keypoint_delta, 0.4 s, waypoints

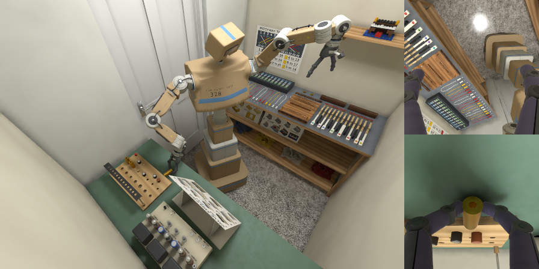R -313 1207 750, -39 87 -32, 64 0 -77, 19, tips 0 -17 144, 0 19 146. L 599 605 955, 0 100 0, -95 0 -31, 126, tips 0 75 146, 0 -74 147. Base. Camera 1227, -5 74 67, 100 7 0

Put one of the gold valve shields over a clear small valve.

R499475500511501489492501512t500535479i500450462 L500500500500500500500500500 B500500500
